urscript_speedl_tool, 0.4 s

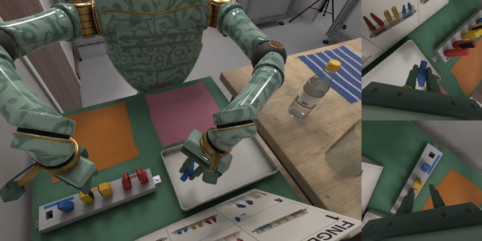R -225 480 170, -11 99 -3, -91 -9 41, 38. L 39 511 219, -38 92 -9, -82 -29 49, 21. Base. Camera 595, 3 80 61, 100 -4 0

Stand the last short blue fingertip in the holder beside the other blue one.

speedl(in_tool([-0.094, -0.055, -0.040, 0.29, -0.18, -1.74]), a=5) # right
rq_move(167) # right
speedl(in_tool([-0.051, 0.081, -0.038, -0.33, -0.01, -1.74]), a=5) # left
rq_move(255) # left
set_base([0.000, 0.000, 0.000])
